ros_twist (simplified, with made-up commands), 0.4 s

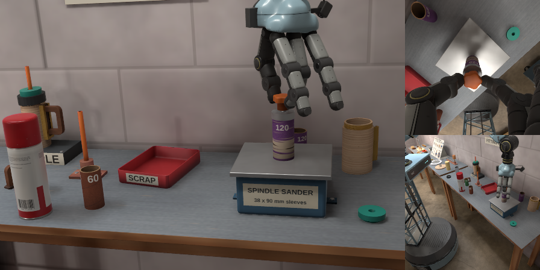R 799 0 203, 0 -1 -100, -13 -99 1, 27, tips 0 -26 175, 30 111 168, 0 24 177, -30 110 168. Base. Camera 216 -708 424, 48 82 -30, 85 -52 -6

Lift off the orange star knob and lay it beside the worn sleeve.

twist: {linear: {x: 0.001, y: 0.001, z: 0.000}, angular: {x: 0.01, y: 0.00, z: 1.78}}
gripper: {position: 0.012}
thumb: {thumb_x: 0.000, thumb_y: 0.000, thumb_z: 0.000}
index: {index_x: 0.000, index_y: -0.024, index_z: 0.016}
middle: {middle_x: 0.000, middle_y: 0.000, middle_z: 0.000}
ring: {ring_x: 0.000, ring_y: -0.024, ring_z: 0.013}
cmd_vel: {linear: {x: 0.000, y: 0.000}, angular: {z: 0.000}}
